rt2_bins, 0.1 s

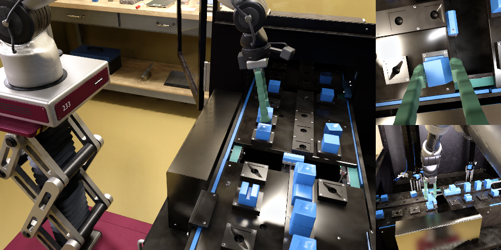R 683 96 265, 26 1 -97, 5 -100 1, 36. Camera 713 -659 706, -26 79 -55, 95 31 0

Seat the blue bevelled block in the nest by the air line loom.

0 128 147 126 128 128 126 186
